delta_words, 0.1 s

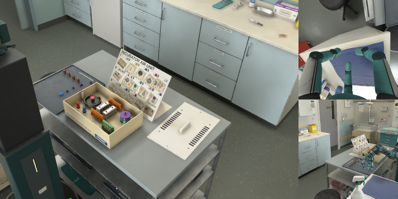R -890 1140 1669, -12 97 21, -2 21 -98, 43, tips 0 -30 152, 26 15 152, -26 15 152. Base. Camera 1308, 3 65 76, 100 -4 0

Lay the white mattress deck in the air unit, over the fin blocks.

R right 1 up 1 near 1 tipaway 0 open 1t500500500i500501500m500500500 B456500500
